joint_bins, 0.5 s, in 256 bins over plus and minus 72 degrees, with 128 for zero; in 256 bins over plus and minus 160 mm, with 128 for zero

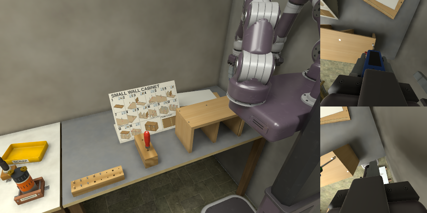R joints 15 32 17 116 1 15 -4, 379 -277 1123, -1 1 -100, -20 -98 0, 0. L joints -36 34 34 70 1 42 37, 429 -86 1145, 0 -1 -100, 2 -100 1, 46. Torso joints 966. Base. Camera -389 681 1659, 77 -29 -57, -36 -93 -2

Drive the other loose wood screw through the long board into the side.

128 128 128 128 128 128 128 0 128 120 124 131 128 137 128 98 128 128 128 128
